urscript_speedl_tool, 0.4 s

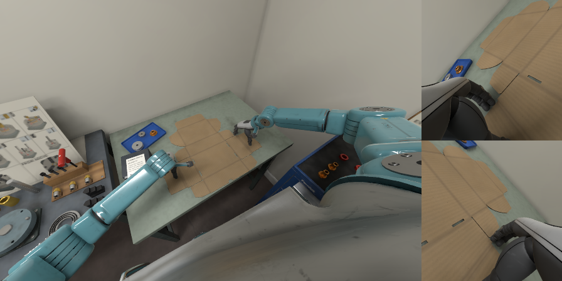R 173 595 481, 8 99 -8, -62 11 78, 91, tips 15 -6 125, 21 99 125, 3 100 125. L -171 596 295, 5 99 -10, 38 -11 -92, 62, tips 15 -8 124, 21 -85 126, 5 -85 125. Base. Head -26 52. Camera 615, 0 79 62, 100 0 0

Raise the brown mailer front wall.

speedl(in_tool([0.063, -0.011, 0.000, 0.01, -0.01, -0.14]), a=5) # right
rq_move(17) # right
set_thumb([0.000, 0.000, 0.000]) # right
set_index([0.000, 0.000, 0.000]) # right
set_middle([0.000, 0.000, 0.000]) # right
speedl(in_tool([-0.047, 0.088, 0.011, -0.01, 0.02, -0.16]), a=5) # left
rq_move(90) # left
set_thumb([0.000, 0.000, 0.000]) # left
set_index([0.000, 0.000, 0.000]) # left
set_middle([-0.003, 0.000, 0.000]) # left
set_base([0.000, 0.000, 0.000])
set_head([0.00, 0.00])
